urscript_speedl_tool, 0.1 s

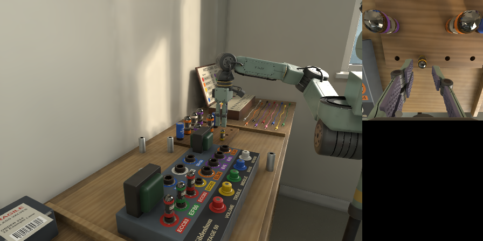R 175 315 915, 0 100 0, 47 0 88, 36. Base. Camera 432, 0 32 95, 100 1 0

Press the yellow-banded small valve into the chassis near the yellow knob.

speedl(in_tool([-0.003, -0.002, 0.106, 0.00, 0.00, 0.00]), a=5)
rq_move(179)
set_base([0.000, 0.000, 0.00])
